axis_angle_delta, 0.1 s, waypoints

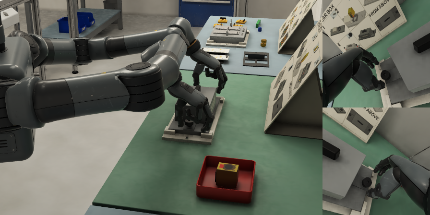R 567 27 50, 1 1 -100, 85 -52 0, 54, tips 17 10 124, 27 81 125, 6 81 125, -13 40 64. L 686 290 52, 0 0 -100, -96 29 0, 53, tips 17 -12 124, 27 -81 125, 6 -81 125, -13 -41 63. Base. Camera 236 -1214 666, 17 90 -40, 98 -19 -1

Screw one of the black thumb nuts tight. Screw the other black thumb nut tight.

right position: 1.3 -1.2 0.0; rotation: -0.17 0.20 -0.97 0.6; gripper: 6.9; thumb: 0.0 -0.7 0.0; index: 0.0 0.8 0.0; middle: 0.0 0.8 0.0; ring: 0.0 0.0 0.1
left position: 1.8 -0.2 -0.1; rotation: 0.59 -0.61 0.53 0.1; gripper: 6.8; thumb: 0.0 0.7 0.0; index: 0.0 -0.8 0.0; middle: 0.0 -0.8 0.0; ring: 0.0 0.1 0.4
base: 0.0 0.0 0.0
